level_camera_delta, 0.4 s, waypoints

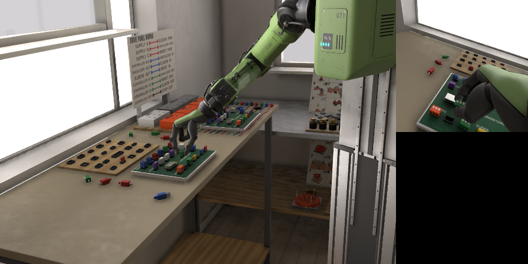R -69 472 1319, -18 94 -29, -93 -6 37, 8, tips 15 33 124, 24 56 126, 6 57 125, -10 42 56. Base. Camera 545, -1 30 95, 100 4 0

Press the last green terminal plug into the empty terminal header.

R508520484497502496492t502515495i498492497m500491496r500500500 B500500500
